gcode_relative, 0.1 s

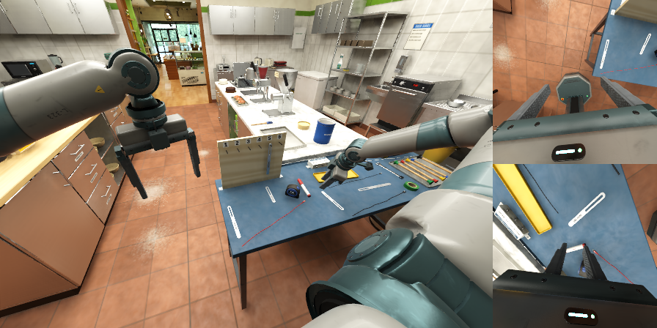R 406 -720 112, 35 -12 -93, -46 84 -28, 40. L 514 -91 374, 0 0 -100, 0 -100 0, 128. Base. Camera 126 -55 680, 65 -47 -59, -58 -81 0

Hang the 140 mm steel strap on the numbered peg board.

T1 G91 G1 X-6.5 Y-5.7 Z-2.0 A1.6 B1.7 C-4.5 S40.4
